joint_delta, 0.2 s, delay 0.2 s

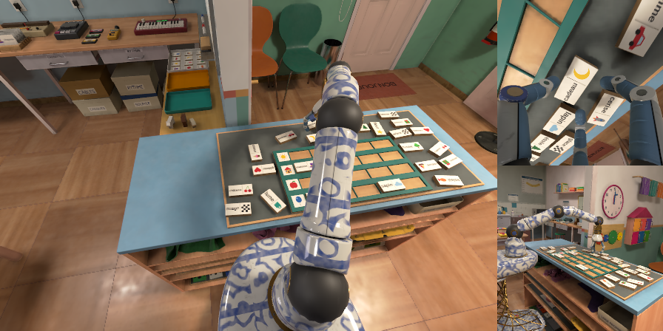R joints 22 57 -9 50 8 74 -34, 621 -268 51, 0 1 -100, 100 8 0, 66, tips 0 -41 146, 35 21 146, -35 21 146. Torso joints 496. Base. Camera 14 138 663, 61 -11 -79, -18 -98 0

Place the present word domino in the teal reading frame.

R500508502511500481494499t500500500i500500500m500500500 B500500500
